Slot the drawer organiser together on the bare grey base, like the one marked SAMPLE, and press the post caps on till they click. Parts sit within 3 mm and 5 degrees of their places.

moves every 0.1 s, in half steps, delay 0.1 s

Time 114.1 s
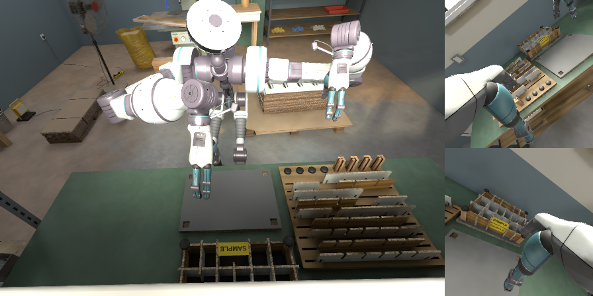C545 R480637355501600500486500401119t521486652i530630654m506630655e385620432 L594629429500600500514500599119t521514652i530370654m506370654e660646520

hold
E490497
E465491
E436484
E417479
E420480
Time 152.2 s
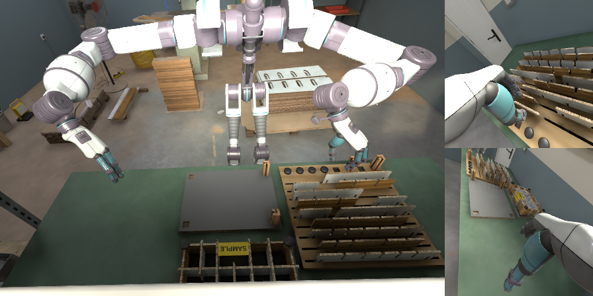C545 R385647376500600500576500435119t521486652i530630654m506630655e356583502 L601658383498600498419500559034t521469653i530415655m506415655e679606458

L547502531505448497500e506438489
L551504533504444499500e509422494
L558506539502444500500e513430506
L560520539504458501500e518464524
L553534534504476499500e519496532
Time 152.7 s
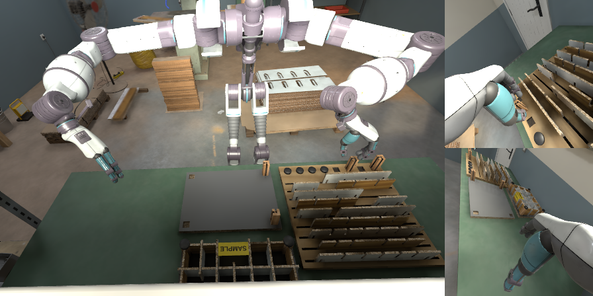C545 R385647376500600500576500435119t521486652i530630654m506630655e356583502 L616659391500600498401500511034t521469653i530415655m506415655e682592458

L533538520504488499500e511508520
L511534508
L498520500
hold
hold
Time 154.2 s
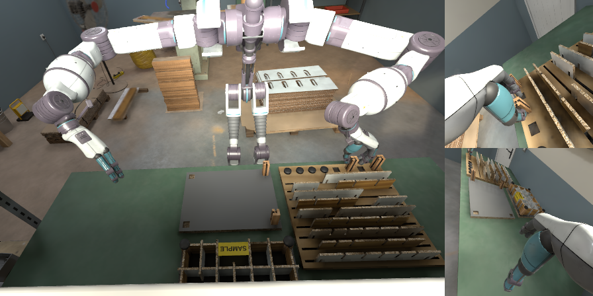C545 R385647376500600500576500435119t521486652i530630654m506630655e356583502 L624674396500600499400500499030t521468653i530417655m506417655e684596463

Lt500497501i500506500m500505500
Lt500496500i500506500m500505500
Lt500499500i500501500m500506500
Lt500494499i500504499m500501500
Lt501488497i500507497m500502498
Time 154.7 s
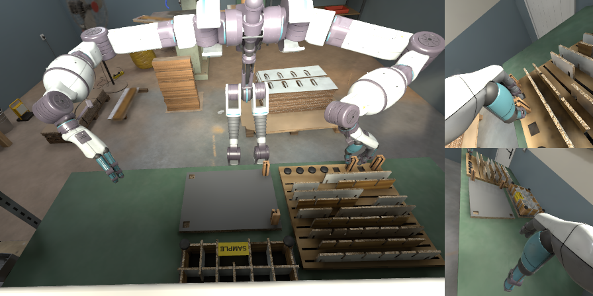C545 R385647376500600500576500435119t521486652i530630654m506630655e356583502 L624674396500600499400500499021t521466654i530424655m506424655e684596463

Lt501481495i500511496m500503498
L500496500t502481494i500512496m500505497
L500480500t502482495m500506498
L500458500e502480500
L500430500e506468503
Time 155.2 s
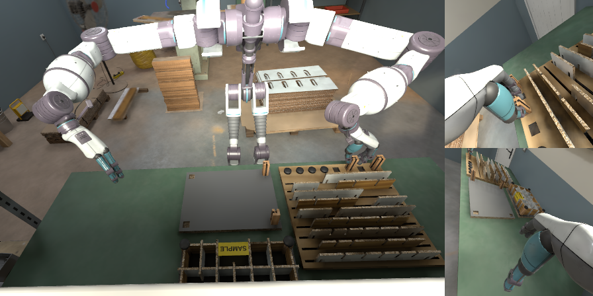C545 R385647376500600500576500435119t521486652i530630654m506630655e356583502 L624673396500600499400500499018t521463653i530424655m506423654e684595463

L494408499e504458499
L469410490502504500500e490444474
L441426479502510500500e473434446
L414454468500522500500e456424427
L395482463500538500500e443414419
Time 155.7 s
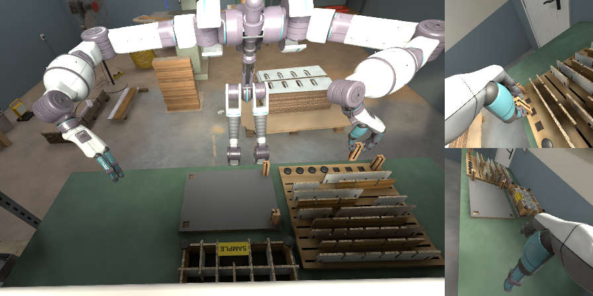C545 R386646377500600500576500435119t521486652i530630654m506630655e356583502 L618652394500600499400500503018t521463653i530424655m506423655e682582458

L393494461500548498500e437420422
L401498464500552500500e448450440
L406498469500554502500e455478453
L406500469500554502500e463490459
L404500467500554502500e462492461
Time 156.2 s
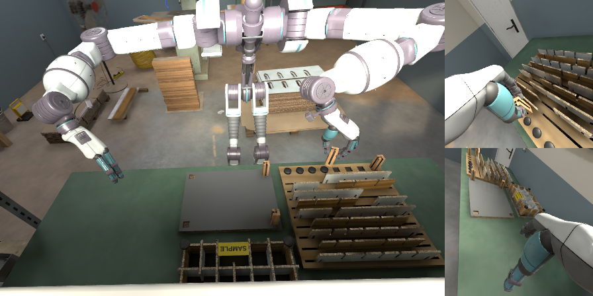C545 R385647376500600500576500435119t521486652i530630654m506630655e356583502 L590649385500600500410501544018t521463653i530424655m506423655e667566440

L404502467500554502500e460494462
L404500467500556502500
L404502467500556502500e469512470
L405500465498554502500
L405500465497554504500
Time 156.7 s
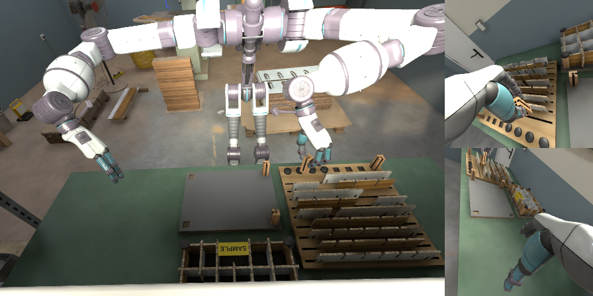C545 R385647376500600500576500435119t521486652i530630654m506630655e356583502 L562650375501600500448500585018t521463653i530424655m506423655e653565427

L404500467499554504500e466504474
L406500467500554502500e468496476
L404500467500556502500e464500475
L403500464499556504500e464504475
L405502465499554504500e464506475
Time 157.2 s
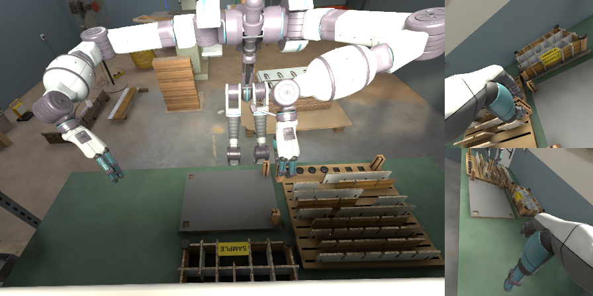C545 R385646376500600500576500435119t521486652i530630654m506630655e356583502 L536649367501600501497499600018t521463653i530424655m506423655e642565419

L407498465499554504500e460506475
L405498465499554504500e456506474
L405502465499554504500e452508473
L403498464499554504500e446506472
L404500467499554504500e440510471
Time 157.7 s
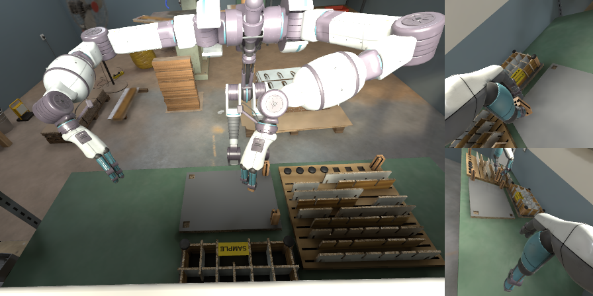C545 R385646376500600500576500435119t521486652i530630654m506630655e356583502 L512649359501600501541499591018t521463653i530424655m506423655e631564413

L405502465500554502500e436512472
L405498463500554502500e426520471
L405500465499554504500e424532472
L404504467499554504500e418550471
L405500463499554504500e411562474
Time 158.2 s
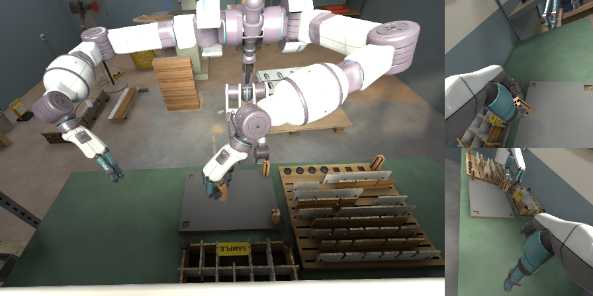C545 R385647376500600500576500435119t521486652i530630654m506630655e356583502 L484650350501600501583498555018t521463653i530424655m506423655e606570404

L405504465502554502500e398576478
L405504465500552502500e385572484
L406512467500548502500e373564494
L431534478498536502500
L458548486498524502500
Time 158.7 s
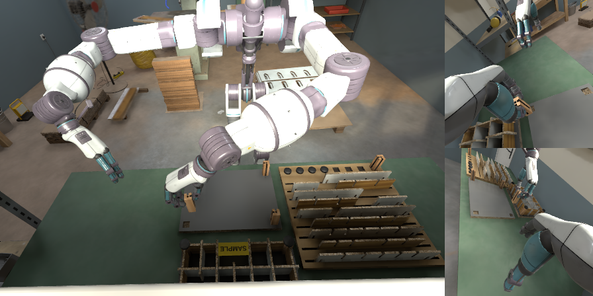C545 R385647376500600500576500435119t521486652i530630654m506630655e356583502 L461651341500600502599499514018t521463653i530424655m506423655e580586401

L485564493498514500500
L498564498498508500500
L502556498e493528505
L500542500
L500524500t503483495i499513496m501507497
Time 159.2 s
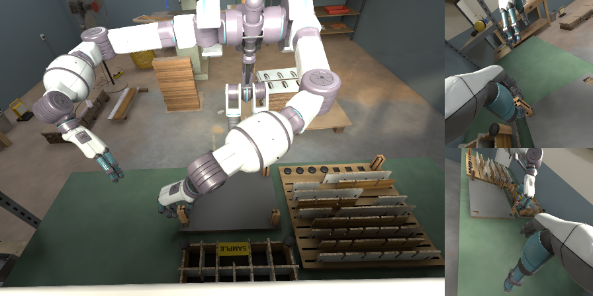C545 R386647376500600500576500435119t521486652i530630654m506630655e356583502 L455667339500600501600500501018t521463653i530424655m506423655e568598403

hold
L500500500
hold
hold
hold
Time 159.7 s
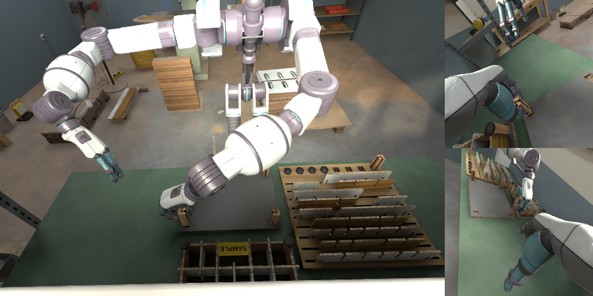C545 R385647376500600500576500435119t521486652i530630654m506630655e356583502 L455669340500600501600500501018t522463653i530425655m506424654e568599403

L498506498502500500500
L499510496506500503500
L499514496
L500514498
L500514500
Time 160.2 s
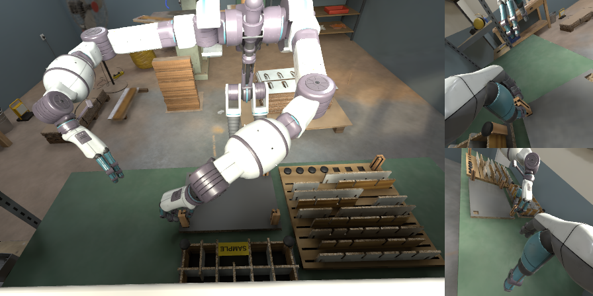C545 R385647376500600500576500435119t521486652i530630654m506630655e356583502 L454671339499600504600501501018t522463653i530425655m506424654e567601404

L500514500
L500514500
L500512500
hold
L500502500
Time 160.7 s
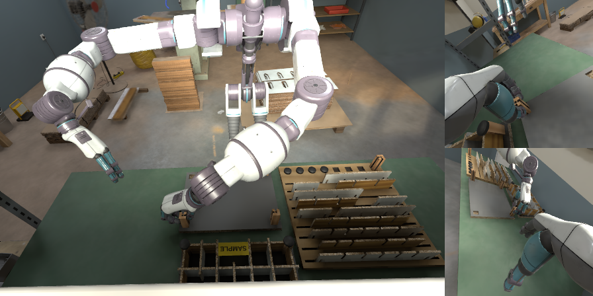C545 R385647376500600500576500435119t521486652i530630654m506630655e356583502 L454675339499600504600501501018t522463653i530425655m506424654e566604404

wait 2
Lt501491498i500506498m500503499
Lt500501500i500501500m500501500
Li500499500m500499500
hold
Lt500500499i500499500m500498500
Lt500501500i500499500
Lt500505500i500495500m500494500
Lt500506500i500490499m500493500
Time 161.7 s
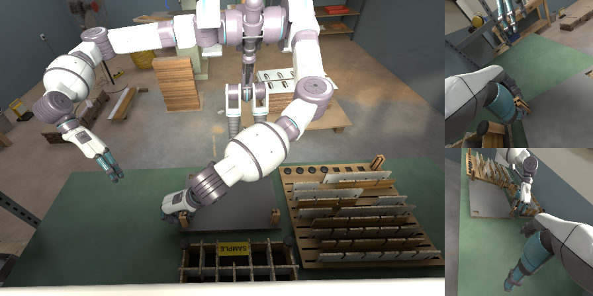C545 R385647376500600500576500435119t521486652i530630654m506630655e356583502 L454675339499600504600501501023t522466653i530422655m506422654e566604404

Lt500504500i500493499
Lt499500500i500497500
Lt500498500
hold
L500490500t500499500
L500470500
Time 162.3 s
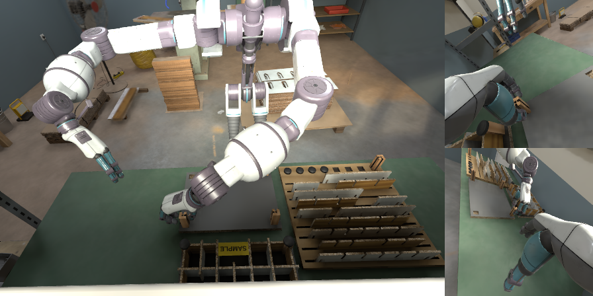C545 R385647376500600500576500435119t521486652i530630654m506630655e356583502 L454675339499600503600501501033t522469653i530415655m506415654e566604404

L506444501e516462493
L517422505e532448490
L546426514e567454490
L584458529e611474495
L616482535500500500500e636486502
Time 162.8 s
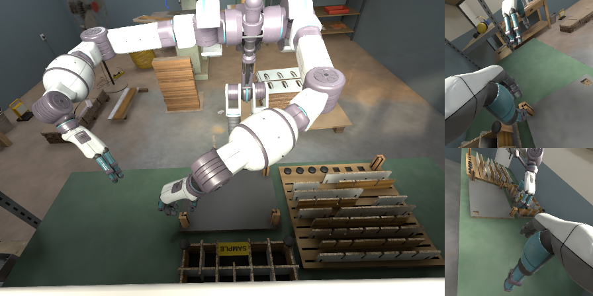C545 R385647376500600500576500435119t521486652i530630654m506630655e356583502 L461659341499600503600501501033t522469653i530415655m506415654e581593402

L626494537e638492512
L623500538e630496521
L621502538e625498528
L621502538502502498500e620498536
L623500538e615498541
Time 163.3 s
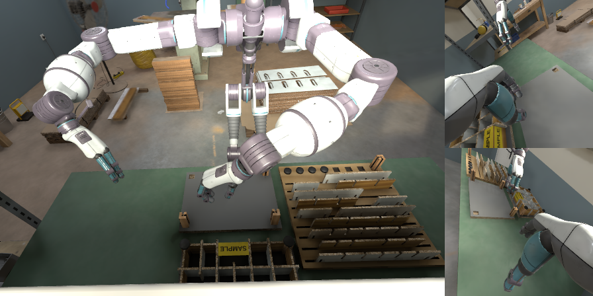C545 R385647376500600500576500435119t521486652i530630654m506630655e356583502 L494658351499600502600501501033t522469653i530415655m506415654e617591407

L623500538e612498546
L623502540e608498554
L623502538e603498559
L623500538500500498500e600498565
L623504540e596502568
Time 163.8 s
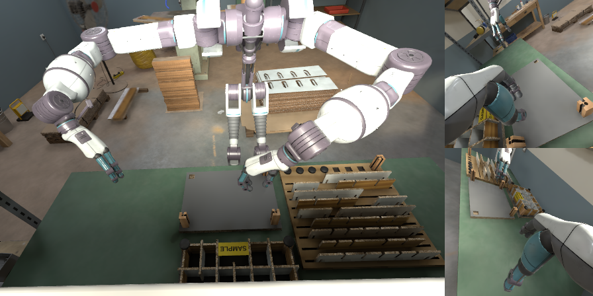C545 R385646376500600500576500435119t521486652i530630654m506630655e356583502 L524657360499600502600501500033t522469653i530415655m506415654e641590419

L621502538e591498571
L623502538e586498576
L623502538e581498579
L623500538e575496582
L623504540e570498586
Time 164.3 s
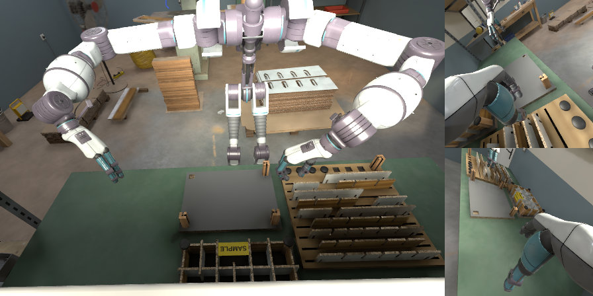C545 R385646376500600500576500435119t521486652i530630654m506630655e356583502 L557657370500600502600500501033t522469653i530415655m506415654e667590438

L623500538e564494587
L623502538500500498500e560492588
L621502538e553496589
L621502538e547494588
L623500538e541492587
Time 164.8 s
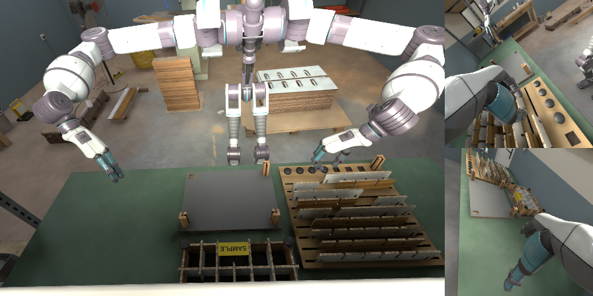C545 R385647376500600500576500435119t521486652i530630654m506630655e356583502 L593658381500600501600500501033t522469653i530415655m506415654e687588467

L623502538e536490584
L623502538e532490583
L623502538e527490578
L621502538500502498500e522494573
L619502537e517488564
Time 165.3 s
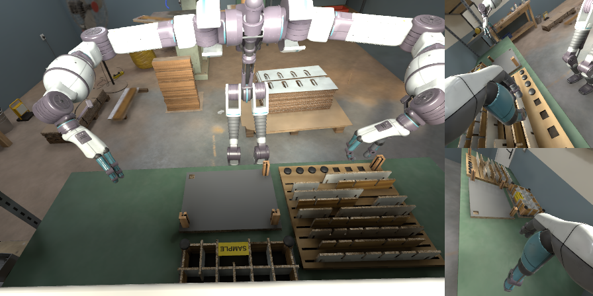C545 R385647376500600500576500435119t521486652i530630654m506630655e356583502 L623658390500600501600500501033t522469653i530415655m506415654e694586485

L608514533e513494555
L587528526e508498536
L556538516e503502517
L523540506
L504530501
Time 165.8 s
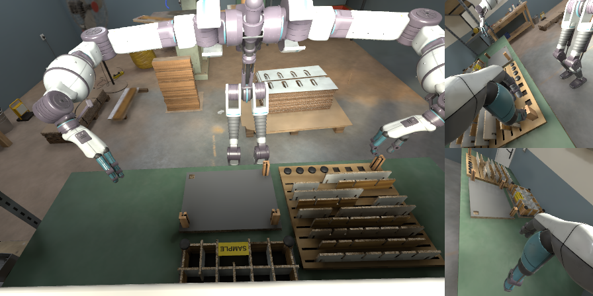C545 R386647377500600500576500435119t521486652i530630654m506630655e356583502 L648663398500600501600500500033t522469653i530415655m506415654e698585498

hold
L500502500
hold
hold
L502516498500498500500
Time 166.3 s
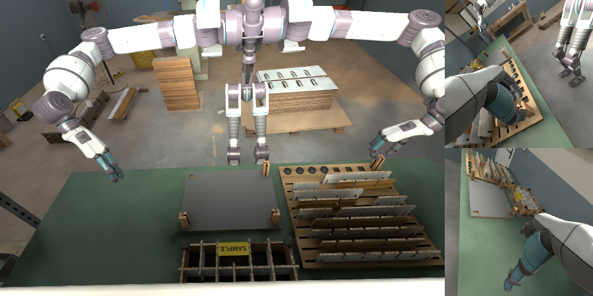C545 R385647376500600500576500435119t521486652i530630654m506630655e356583502 L649667398500600501600500500033t522469653i530415655m506415654e698586497

L502532498
L502538500500498502500
L502532500t500498500i500503500m500502500
L502518500t500495500i500506500m500505500
L500506500t500495500i500506500
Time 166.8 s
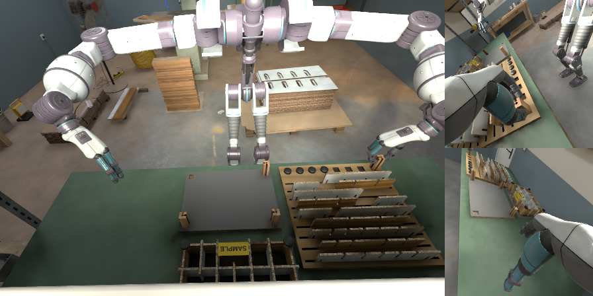C545 R385647376500600500576500435119t521486652i530630654m506630655e356583502 L649674398499600501600501501032t522469653i530416655m506416654e697587497

Lt500495500i500506500m499505500
Lt500496500i500506500m499505500
Lt500501500i500504500m500505500
Lt500497499i500503499m500501500
Lt501490498i500506498m500501499
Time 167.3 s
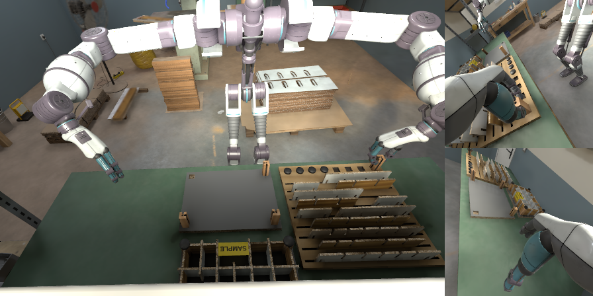C545 R385647376500600500576500435119t521486652i530630654m506630655e356583502 L649674398499600501600501501021t522466654i530424655m506423655e697588496

Lt501483495i500509496m500502498
Lt501482495i500511496m500504498
L500498500t501482495m501505498
L500482500t502484496i499512497m501506498
L500460500
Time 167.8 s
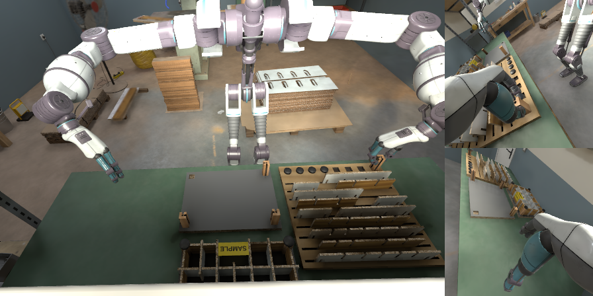C545 R385647376500600500576500435119t521486652i530630654m506630655e356583502 L649674398499600501600501501019t521462653i530424654m506422654e697588496

L500430500m500506498
L494408501
L467406500500498500500
L436424497502496500500
L405454495502490500500
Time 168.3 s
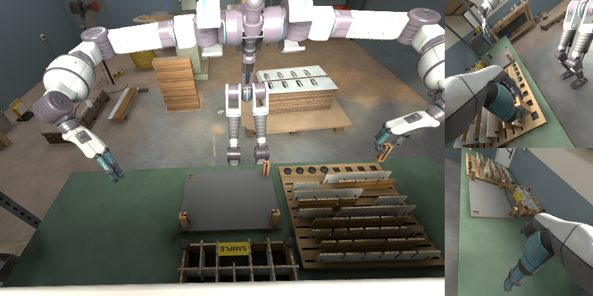C545 R386646376500600500576500435119t521486652i530630654m506630655e356583502 L645653398500600501600500503019t521463653i530424655m506423654e698584499

L385482494500484500500e497494481
L377498494500476500500
L377500494500472500500
L377502496500470502500
L375502496497470504500
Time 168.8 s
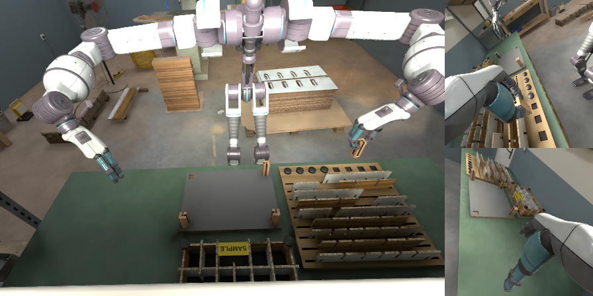C545 R385647376500600500576500435119t521486652i530630654m506630655e356583502 L617649397501600502598499519019t521463653i530424655m506423654e697584494

L375502494498470502500e488498451
L375500494498470502500
L375500494498468502500
L375500496498468502500
L373500496498470502500
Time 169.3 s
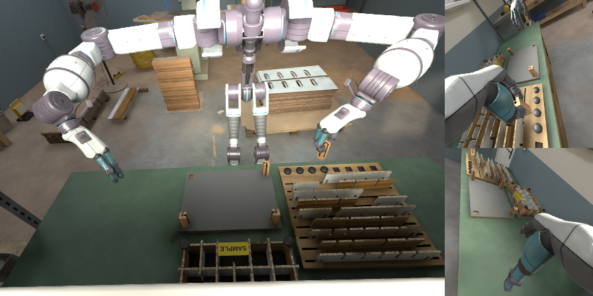C545 R385647376500600500576500435119t521486652i530630654m506630655e356583502 L584649396501600502589499546019t521463653i530424655m506423654e692585479

L373500494498470502500e453508400
L373502494498470502500e440510392
L375502494498470502500e431514388
L375504496498470502500e417522386
L373500494498470502500e403524383
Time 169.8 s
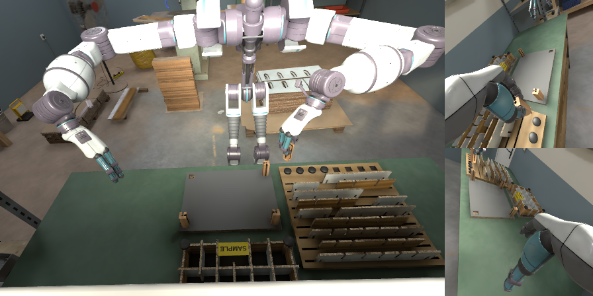C545 R385647376500600500576500435119t521486652i530630654m506630655e356583502 L547650396500600501570499571019t521463653i530424655m506423654e672589445

L373498496498470502500e389524385
L373504496500470500500e376524388
L373500494498470500500e364520397
L373500496498468500500e356518405
L374502498498468500500e350518416
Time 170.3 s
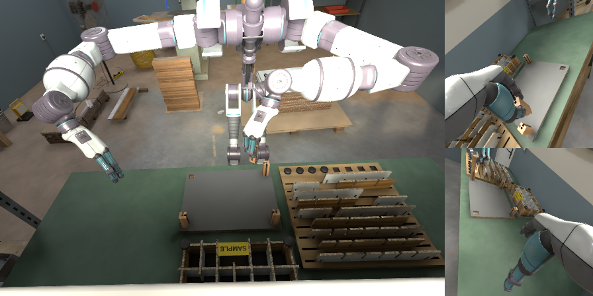C545 R385646376500600500576500435119t521486652i530630654m506630655e356583502 L516649394500600501550499587019t521463653i530424655m506423654e646593421

L375502496498470500500e346514430
L375502496500470500500e341512443
L375502496500470500500e339512455
L375502496498470500500e339512467
L377504496498472498500e343510478
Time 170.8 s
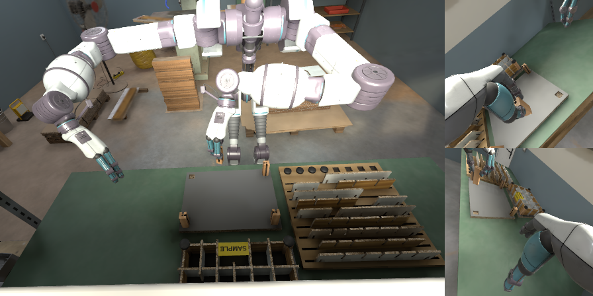C545 R385647376500600500576500435119t521486652i530630654m506630655e356583502 L483650394499600501523499597019t521463653i530424655m506423654e604597405

L385508496498476498500e355508490
L399518496498480500500e378514501
L431534498498486502500e418522506
L465552500500490500500e456530508
L490564498500494500500e484534507
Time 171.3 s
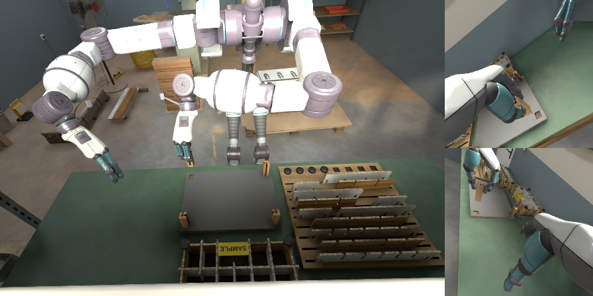C545 R385647376500600500576500435119t521486652i530630654m506630655e356583502 L454655393500600500501500600019t521463653i530424655m506423654e568603404

L498562498e497532508
L502556498e503530507
L500538500e503520505
L500522502e502510502
hold
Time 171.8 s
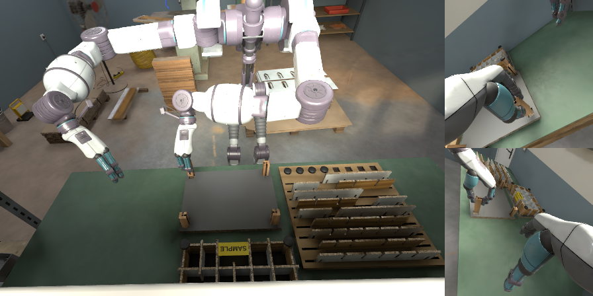C545 R385647376500600500576500435119t521486652i530630654m506630655e356583502 L453668393500600500499500600019t521463653i530424655m506423654e567608405

hold
hold
L502504498498494502500
L504508499497490504500t503483495m500505498
L502512500
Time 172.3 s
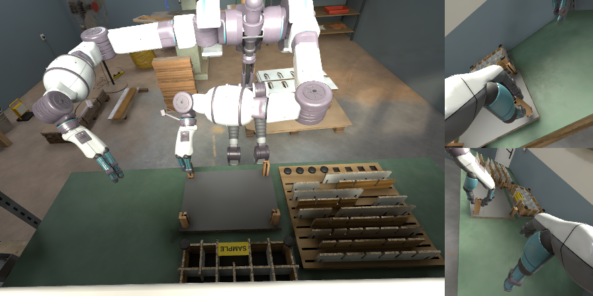C545 R385647376500600500576500435119t521486652i530630654m506630655e356583502 L454670393499600499497501600018t521463653i530424655m506423654e567609405

L500512500500498502500
L500514500
L500516500e501526506
L500514500e500536510
L500512500e500534510
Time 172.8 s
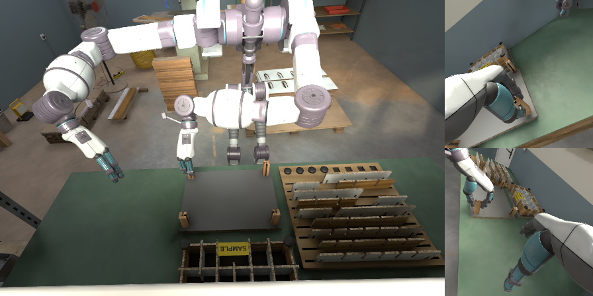C545 R385647376500600500576500435119t521486652i530630654m506630655e356583502 L454674393498600499495501600018t522463653i530424655m506423654e568616407

L500506500
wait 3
Lt501492498i500506498m500502499
Lt501500500i500501500m500501500
Lt500501500i500499500m500499500
hold
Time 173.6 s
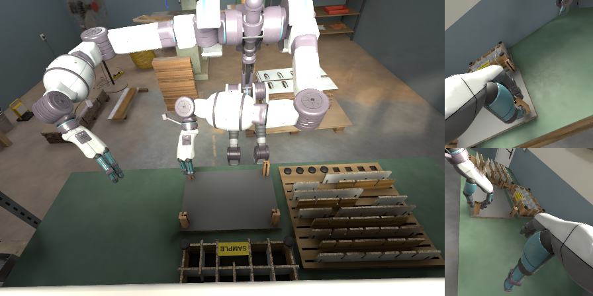C545 R385647376500600500576500435119t521486652i530630654m506630655e356583502 L454675393498600499495501600021t522465653i530423655m506422654e568618408

Lt500500499i500499500m500498500
Lt500501500i500499500
Lt500504500i500495500m500495500
Lt500506500i500491499m500495500
Lt500504500i500494499
Lt500501500m500498500
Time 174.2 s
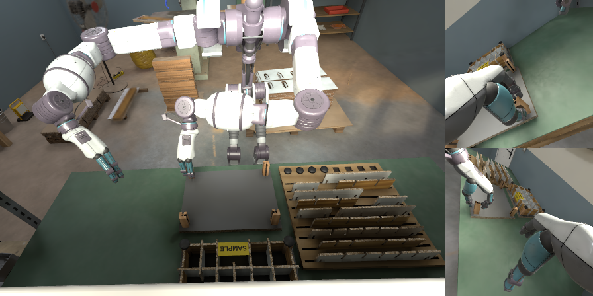C545 R385647376500600500576500435119t521486652i530630654m506630655e356583502 L454675393498600499495501600033t522470653i530415655m505416654e568618408

hold
hold
L500490500
L500472500
L509446497
L519424493e517460487
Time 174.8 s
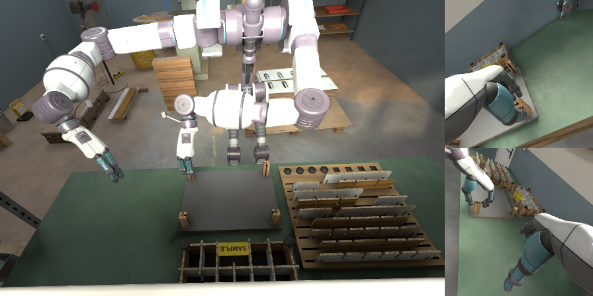C545 R385647376500600500576500435119t521486652i530630654m506630655e356583502 L454669393498600499495501600033t522469653i530415654m505415654e569615407

L549430486e545458486
L588456475498500498500e587472491
L618484466498500498500t499496500i500503500m500503500e616486498
L624496463498502500500t499493500i500506500m500507500e627490506
L624500463498502500500t500490500i500509500m500510500e627490515
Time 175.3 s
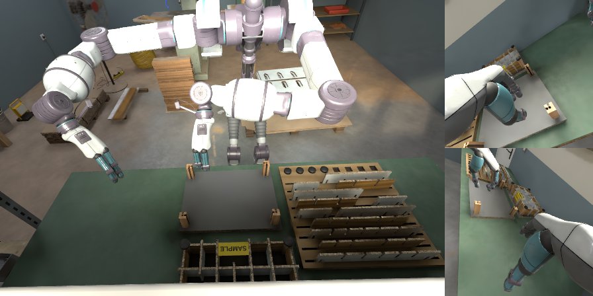C545 R385647376500600500576500435119t521486652i530630654m506630655e356583502 L474658387498600497495503600030t521467653i530416654m505417654e585609405

L622498465t500491500i500510500m500505500e624488522
L620500466498502498500t500496500i500505500m500505500e623488530
L620502466496502497500t500497500i500504500e620486536
L622502465t500497499i500502499e619484541
L624500465498500500500t500499500i500501500e615486549
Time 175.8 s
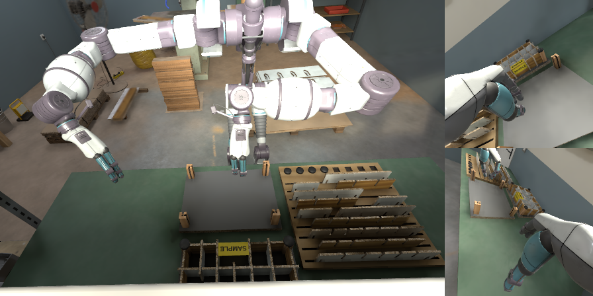C545 R385647376500600500576500435119t521486652i530630654m506630655e356583502 L507658377499600495497505600011t522458653i530427655m505426654e619606411

L622498463t500498500i500501500m500501500e612484556
L622498465498502500500t500493498i500504499m500503499e607482562
L622500465496502499500t500499500i500501500m500501500e602484567
L622502467t500502500i500499500e595484570
L622498465498502498500t500504501e587482570
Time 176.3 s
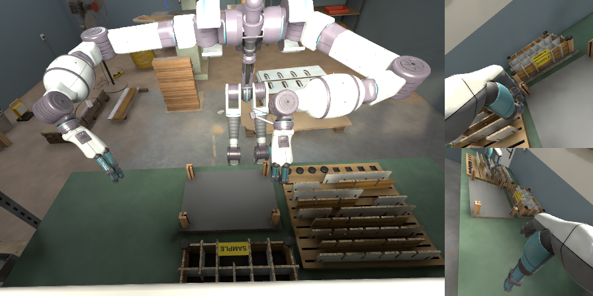C545 R385647376500600500576500435119t521486652i530630654m506630655e356583502 L540658367499600492498507600004t522454652i530429654m505428654e650601426

L622500465498502498500e580482573
L622502465496500499500m500499500e574484574
L620502465e566484573
L605516472498500500500e552492562
L581528476e536500547
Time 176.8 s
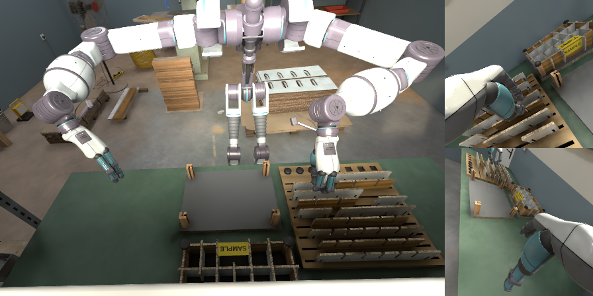C545 R386646376500600500576500435119t521486652i530630654m506630655e356583502 L575659356499600490499510600008t522457653i530428654m505427654e674596448

L551542485
L521542494
L505530497
hold
hold
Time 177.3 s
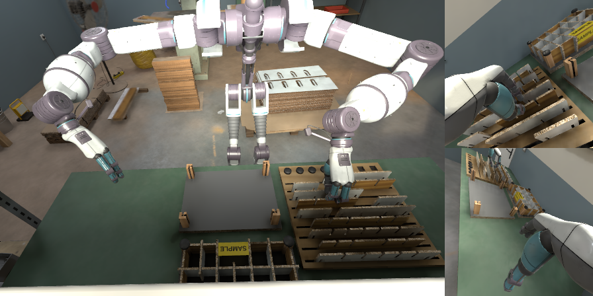C545 R385647376500600500576500435119t521486652i530630654m506630655e356583502 L582667353499600490499510600009t522457653i530428654m505427654e676599452

hold
hold
L500518502
L500534502500502500500
L500540500
